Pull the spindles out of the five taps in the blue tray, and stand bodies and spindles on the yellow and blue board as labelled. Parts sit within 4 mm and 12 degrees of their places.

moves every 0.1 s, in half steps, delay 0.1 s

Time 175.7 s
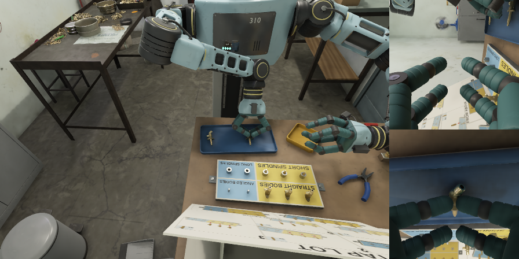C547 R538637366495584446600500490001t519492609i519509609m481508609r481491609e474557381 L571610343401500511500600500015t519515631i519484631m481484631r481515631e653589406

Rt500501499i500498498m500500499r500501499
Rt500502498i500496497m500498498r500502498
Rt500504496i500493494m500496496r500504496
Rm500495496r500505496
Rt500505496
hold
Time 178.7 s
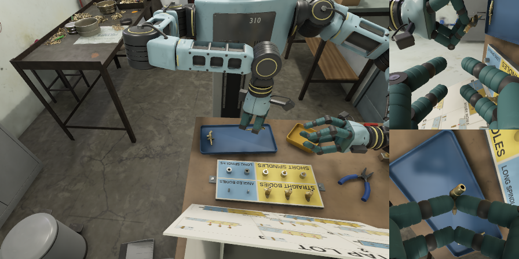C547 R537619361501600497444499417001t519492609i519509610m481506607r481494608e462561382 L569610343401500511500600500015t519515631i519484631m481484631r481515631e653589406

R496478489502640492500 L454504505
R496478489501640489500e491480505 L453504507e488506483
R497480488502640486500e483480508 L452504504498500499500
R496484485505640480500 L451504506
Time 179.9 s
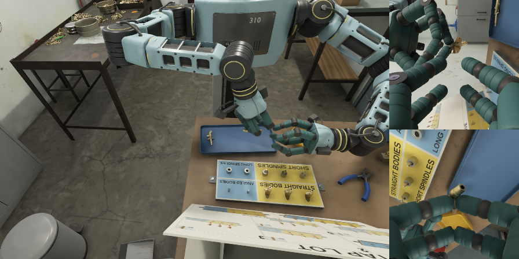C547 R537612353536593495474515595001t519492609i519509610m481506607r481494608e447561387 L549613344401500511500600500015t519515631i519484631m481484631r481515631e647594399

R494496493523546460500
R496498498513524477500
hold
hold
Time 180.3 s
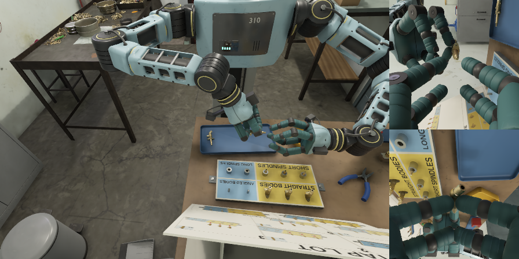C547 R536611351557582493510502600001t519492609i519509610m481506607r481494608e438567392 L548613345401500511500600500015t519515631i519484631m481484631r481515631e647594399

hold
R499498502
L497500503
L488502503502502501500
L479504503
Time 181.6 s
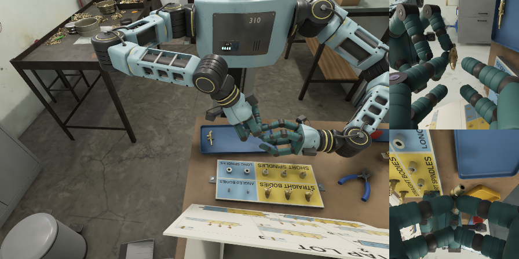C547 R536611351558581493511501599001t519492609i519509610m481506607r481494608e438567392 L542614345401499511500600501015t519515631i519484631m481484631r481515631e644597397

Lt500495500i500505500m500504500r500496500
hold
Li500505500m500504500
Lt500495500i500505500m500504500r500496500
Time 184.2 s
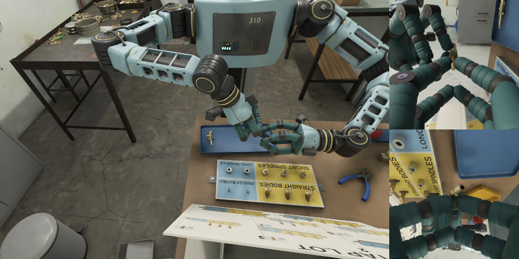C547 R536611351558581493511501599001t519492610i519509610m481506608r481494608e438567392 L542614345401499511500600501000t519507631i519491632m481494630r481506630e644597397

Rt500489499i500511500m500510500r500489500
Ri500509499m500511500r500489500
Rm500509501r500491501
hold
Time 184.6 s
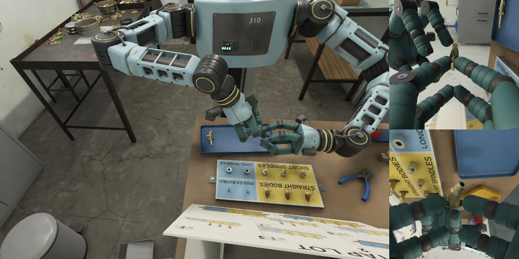C547 R536611351558581493511501599018t519483609i519517610m481514608r481486608e438567392 L542614345401499511500600501000t519507631i519491632m481494630r481506630e644597397

hold
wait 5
R497494503
R492488503
R482476505
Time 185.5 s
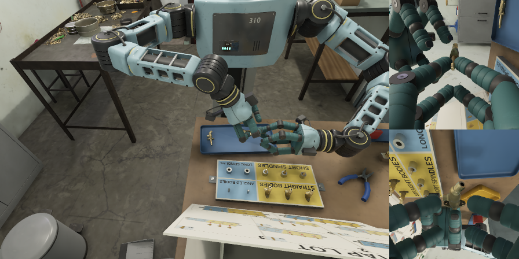C547 R536611351558581493511501599023t519481609i519520609m481519609r481481609e437567392 L542614345401499511500600501000t519507631i519491632m481494630r481506630e644597397

R471462506
R466454506
R468456507
R478466505
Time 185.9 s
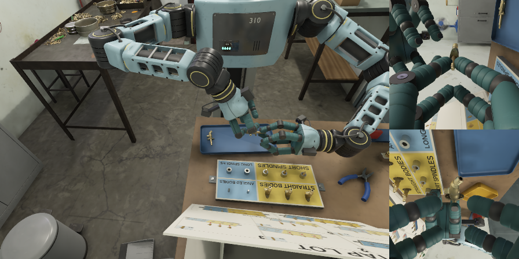C547 R533606351558581493511501599023t519481609i519520609m481519609r481481609e435565394 L542614345401499511500600501000t519507631i519491632m481494630r481506630e644597397

R485480504
hold
hold
hold
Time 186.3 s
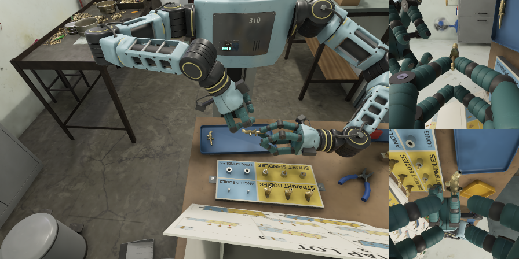C547 R530602351558581493511501599023t519481609i519520609m481519609r481481609e433564395 L542614345401499511500600501000t519507631i519491632m481494630r481506630e644597397

hold
Rt500498503i500501503m500502503r500498503
Rt500489513i500511513m500512513r500488513
Rt500473521i500528522m500529522r500471522
Rt500463518i500540519m500540519r500460519
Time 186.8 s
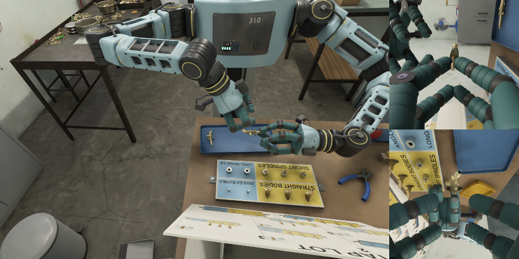C547 R530602352558581493511501599033t519475617i519524616m481524616r481476616e433564396 L542614345401499511500600501000t519507631i519491632m481494630r481506630e644597397

Rt500464509i500536511m500536511r500464511
Rt500478502i500521503m500521503r500479503
Rt500490500i500512500m500512500r500488500
Rt500497500m500505499r500495499 Lm500511494r500490494
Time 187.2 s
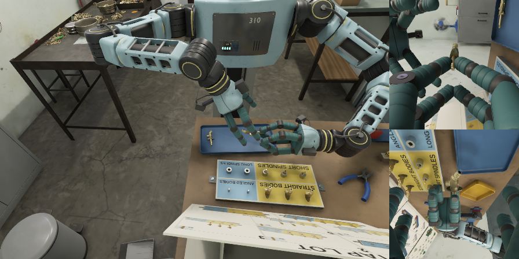C547 R530602352558581493511501599110t519436631i519562631m481562632r481438632e433564396 L542614345401499511500600501000t519507631i519491632m481494630r481506630e644597397

Lm500510494
R499498502496494500500t500512500i500488500m500489500r500511500
R497498501488484501500t500512500i500488500m500488500r500512500 Lm500510495r500489495
R495498502476466504500t500511500i500489500m500488500r500512500 Lr500490495
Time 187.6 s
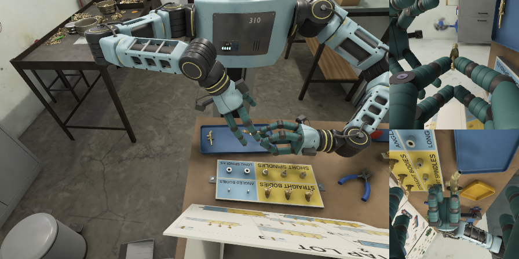C547 R530602351558581493510502600105t519440632i519561632m481561632r481439632e433564396 L542614345401499511500600501000t519507631i519491632m481494629r481506629e644597397

R490500502460444506500t500510499i500490499m500490499r500510499 Lm500511495r500489495
R488500503448426507500t500511500i500490500m500489500r500511500
R487498505441416508500t500511500i500489500m500489500r500511500
R484498506437410508500t500512500i500489500m500488500r500512500
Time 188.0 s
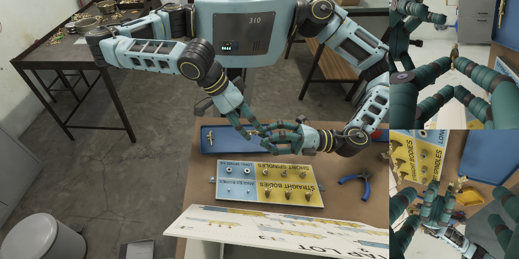C547 R529602351558582493480522595079t519454631i519548631m481548631r481452631e432566396 L542614345401499511500600501000t519507631i519491632m481494629r481506629e644597397

R484500506434408509500t500511500i500489500m500489500r500511500
R485500504434406509500t500511500i500489500m500489500r500511500
R485500504434406509500t500512500i500489500m500488500r500512500e493512506
R485498504434404509500t500512500i500488500m500488500r500512500e493510506
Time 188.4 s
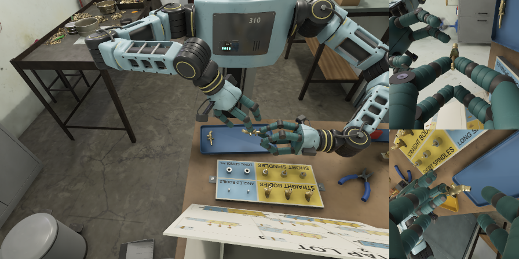C547 R526602352557582493438548562053t519467631i519536632m481535631r481465631e431568397 L542614345401500511500600501000t519507631i519491632m481494629r481506629e644597397

R484498506434404509500t500512500i500488500m500488500r500512500e493510506
R484500506434404509500t500506500i500487500m500489500r500511500e493510506
R484500506434406509500t500505500i500494500m500494500r500506500
R485500504434406509500t500501499i500497499m500498499r500502499
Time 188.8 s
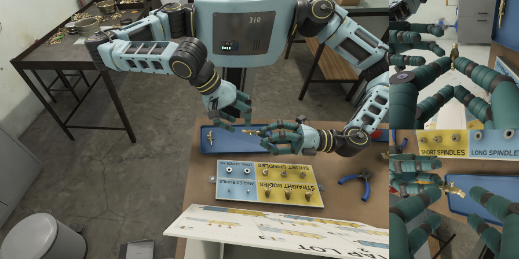C547 R524602352557582493418557504028t519479631i519523632m481522631r481478631e430570398 L542614345401499511500600501000t519507631i519491632m481494629r481506629e644596397

R485498504436406510500t500506499i500494498m500494498r500506498
R485500504436404510500t500501500i500497500m500498500r500502500
R485500504437404508500i500498500
R485500504437404508500
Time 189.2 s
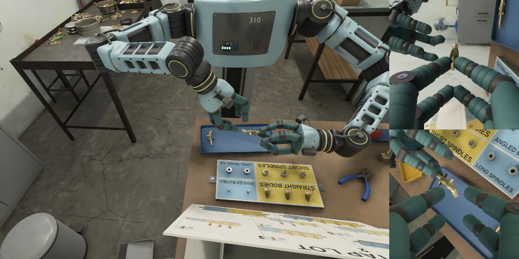C547 R522602353556583493429544445020t519482631i519518631m481518631r481482631e429571399 L542614345401499511500600501000t519507631i519491632m481494629r481506629e644596397

R484500506437404508500
R487500505439410507500
R492508503446420508500
R501516503458438505500
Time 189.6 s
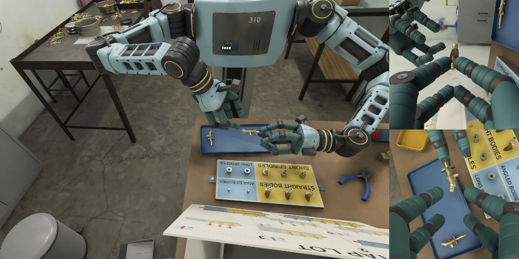C547 R519602353556583494466516407021t519481631i519519631m481519631r481481631e428574400 L542614345401500511500600501000t519507631i519491632m481494629r481506629e644596397

R513528501471460504500
R518530499486478502500
R520528500e509504491
R513520500e508502493
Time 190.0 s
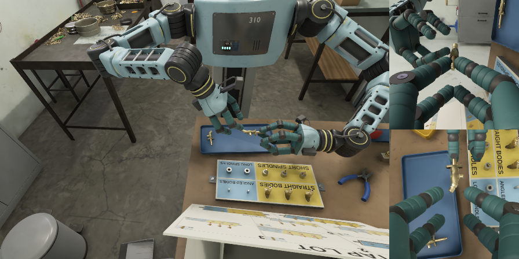C547 R521606353556583494488501401021t519481631i519519631m481519631r481481631e429576400 L542614345401500511500600501000t519507631i519491632m481494629r481506629e644596397

R508512502
hold
hold
hold
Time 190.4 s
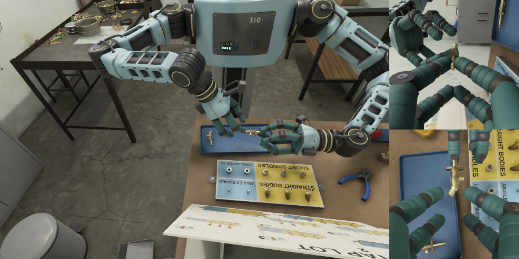C547 R522608353556583494489500401021t519481631i519519631m481519631r481481631e429576399 L542614345401499511500600501000t519507631i519491632m481494629r481506629e644596397

hold
R505508503499500497500
R511518501498500495500
R515528500497502492500
R518532499
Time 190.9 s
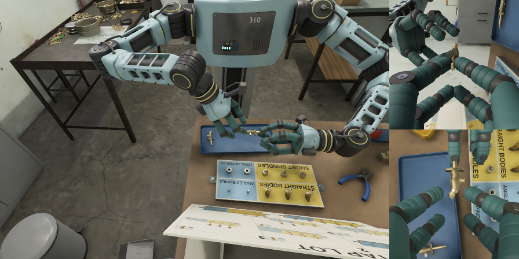C547 R523610353557582494489500401021t519481631i519519631m481519631r481481631e430577399 L542614345401499511500600501000t519507631i519491632m481494629r481506629e644596397

R517528501498502495500
R515524500
hold
hold
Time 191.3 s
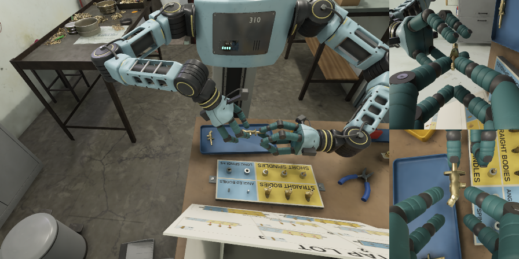C547 R526614352559580493488500401021t519481631i519519631m481519631r481481631e430580399 L542614345401500511500600501000t519507631i519491632m481494629r481506629e644596397

hold
Rt500505500i500495500m500494500r500506500
hold
Rt500505500
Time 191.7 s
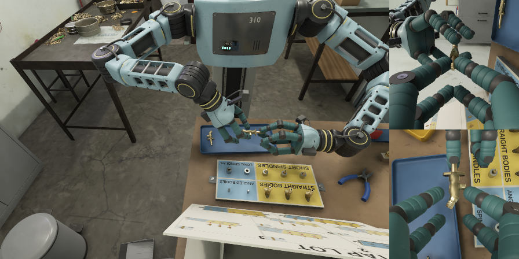C547 R527615352559580492488500401018t519483631i519517631m481517631r481483631e430580398 L542614345401499511500600501000t519507631i519491632m481494629r481506629e644596397

Rt500505500i500498500m500494500r500506500
Rt500501500i500501500m500494500r500506500
Rm500494500r500506500
Rm500494500r500506500
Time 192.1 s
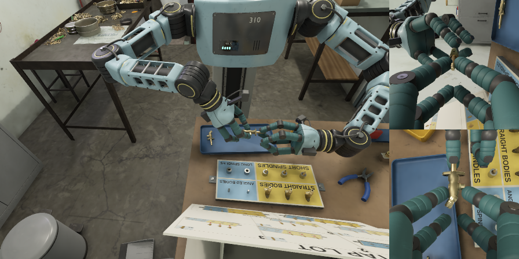C547 R526615352559580492487500401013t519487632i519516631m481510631r481490631e430580398 L542614345401499511500600501000t519507631i519491632m481494629r481506629e644596397

Rt500502499i500498499m500498499r500502499
Rt500509496i500487495m500489494r500511494
Rt500513495i500481492m500484491r500516491
hold
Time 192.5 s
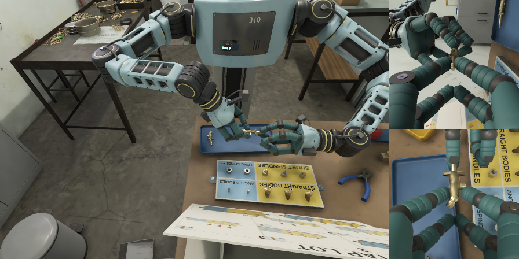C547 R526615352559580492487500401008t519490630i519514630m481506630r481494630e430580398 L542614345401499511500600501000t519507631i519491632m481494629r481506629e644596397

Rt500511495i500481491m500482490r500518490
Rt500513493i500478489m500479487r500521487
Rt500516492i500474487m500476485r500524485
Rt500517491i500471484m500473482r500527482
Rt500519489i500469481m500471479r500529479
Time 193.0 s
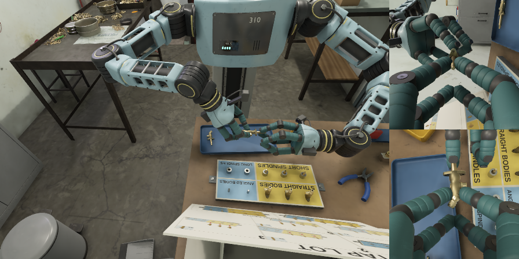C547 R526615352559580492487500401005t519491629i519513630m481505630r481495630e430580398 L542614345401499511500600501000t519507631i519491632m481494629r481506629e644596397

Rt500520488i500467479m500469477r500531477
hold
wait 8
Lt500495498i500509497m500506498r500494498
Lt500500499i500501500m500499500r500499500
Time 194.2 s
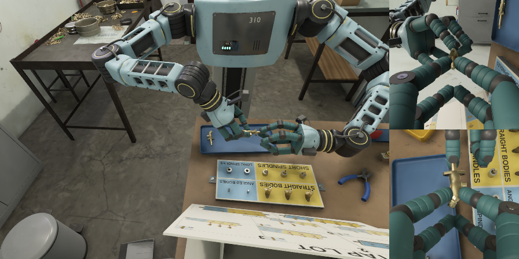C547 R526615352559580492487500401004t519492629i519512630m481505630r481495630e430580398 L542614345401499511500600501000t519507631i519491632m481494629r481506629e644596397

Lt500502500i500498500m500498500r500502500
Lt500504500i500496500m500496500r500504500
Lt500507500i500494499m500495500r500506500
Rt500515493i500474486m500476485r500524485 Lt500507500m500495501r500506501
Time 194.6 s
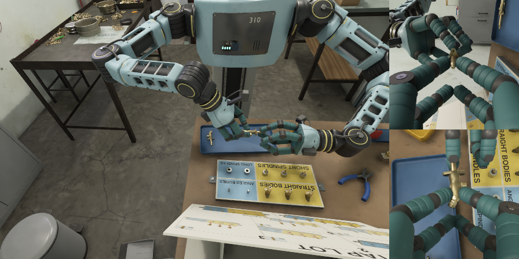C547 R527615352559580492487500401004t519492629i519512630m481505630r481495630e430580398 L542614345401499511500600501005t519510631i519488632m481492630r481508630e644596397

Rt500509496i500482491m500484491r500516491 Lt500504500i500497499m500495501r500505501
Rt500507497i500485493m500487493r500513493
Li500501500r500502501
Li500501500
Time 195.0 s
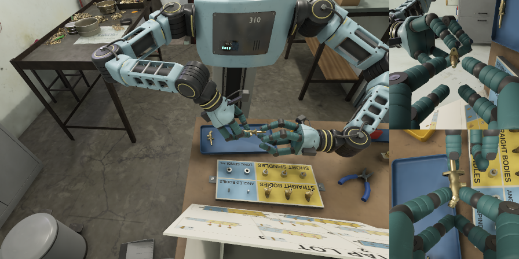C547 R527615352559580492488500401005t519491630i519512630m481505630r481495630e430580398 L542614345401499511500600501016t519516631i519484631m481487631r481513631e644596397

Lm500499500r500501500
Lr500501500
L505500503
L520500500
L533498500
L540498499
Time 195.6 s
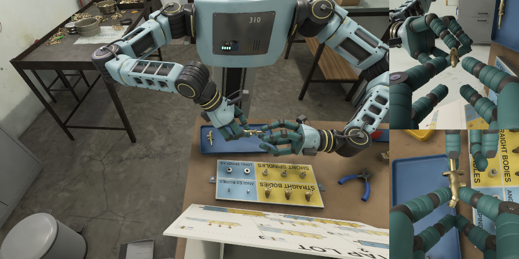C547 R526615352559580492488500401006t519491630i519512630m481505630r481494630e430580398 L542614345401499511500600501015t519516631i519485631m481485631r481515631e644596397

L535498501
hold
L511500501
hold
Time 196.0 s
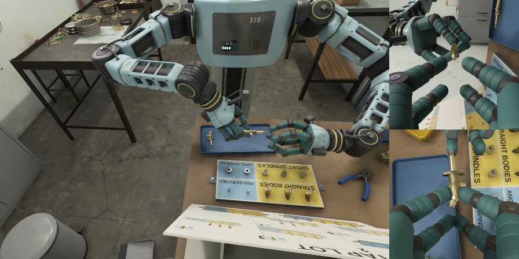C547 R527615352559580492488500401006t519491630i519512630m481505630r481494630e430580398 L548614345401500511500600501015t519516631i519485631m481485631r481515631e646595399

hold
hold
R494502499 L499488502485498493500t500494500i500506500m500504500r500495500
R485506495500502500500 L497478503470496484500
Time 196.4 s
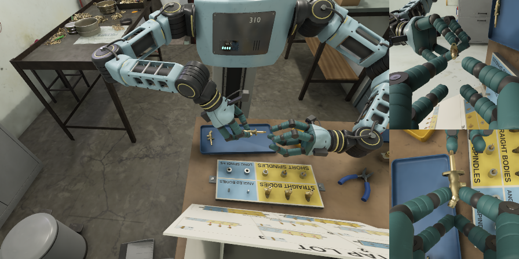C547 R527615352559580492488500401006t519491630i519512630m481505630r481494630e430580398 L549614345401500511500600501014t519516631i519485631m481485631r481515631e646595399

R473510487499504502500 L493468501445492470500t500494500i500506500m500504500r500495500
R464514483499506502500 L484464497425492457500t500494500i500506500m500505500r500495500
R455516477498508504500 L469472490408496446500t500494500i500506500r500495500
R451520473498510504500 L456484482401502438500m500505500r500495500
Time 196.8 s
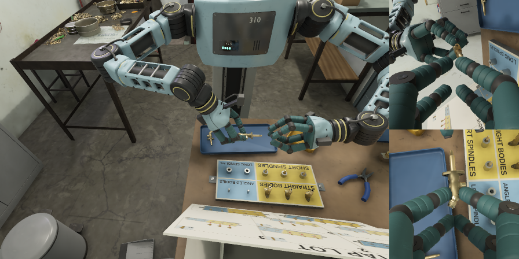C547 R523617350558581491486499401006t519491630i519512630m481505630r481494630e429581400 L547610344402518505516595473000t519508631i519492631m481490631r481509631e649590400

R449520472498510504500 L446496475399510433500m500505500r500496500
R449522472500510504500 L438502471401516428500t500496498i500506497m500503498r500496498
R448520474500510504500 L437506471405524425500t500495498i500508497m500504498r500495498
R448520474500510504500 L435506470409530420500i500507497
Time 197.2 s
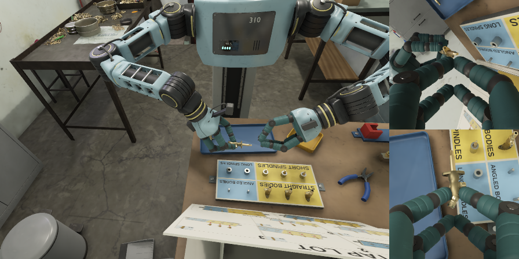C547 R515620345556582488480499402006t519491630i519512630m481505630r481494630e427581402 L539611340414551492541557429000t519506632i519493632m481493631r481506631e647582394

R450520475498510504500 L435508470417536417500i500508497m500505498r500495498
R451520473498510504500e494504508 L435512470423542414500r500495498e385432409
R455524474498510504500e490500511 L438520476430548408500
R462528478498510504500 L443530485438552405500i500507497
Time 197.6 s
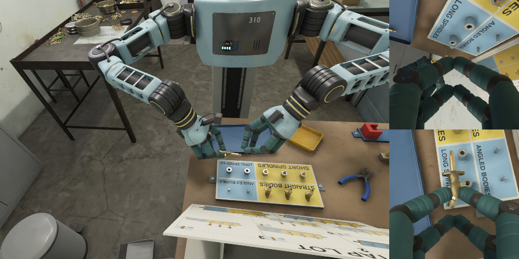C547 R507624341554583485475498403006t519491630i519512630m481505630r481494630e425582405 L529613335440577479536502407000t519506632i519494632m481493631r481506631e634574381

R474536486498510504500 L454542494448556403500
R485542493498508504500 L464548501458556405500t500496498i500506497
R495540497499508502500 L476546504469550419500
R500534500 L487538505478538437500
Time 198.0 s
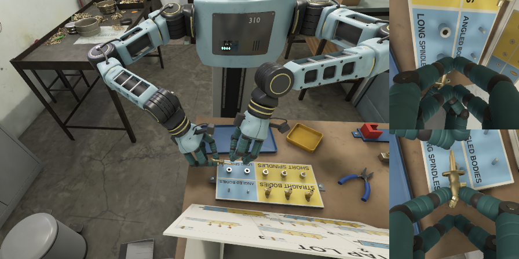C547 R503629338552584482471497404006t519491630i519512630m481505630r481494630e424582406 L522620333474591468498466406000t519506632i519494632m481493631r481506631e613564371

L496524505488524459500t500497498
R504510502 Li500506497
hold
Li500505497
